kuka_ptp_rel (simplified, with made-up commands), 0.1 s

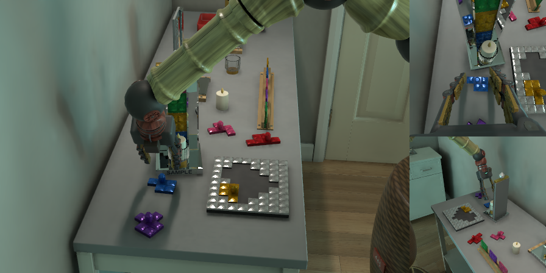R joints 11 44 8 81 -38 56 -63, 675 -265 83, -13 -50 -86, -97 23 1, 60. Torso joints 135. Base. Camera 743 884 871, -13 -84 -54, -99 15 0

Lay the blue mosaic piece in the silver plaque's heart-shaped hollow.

; hold
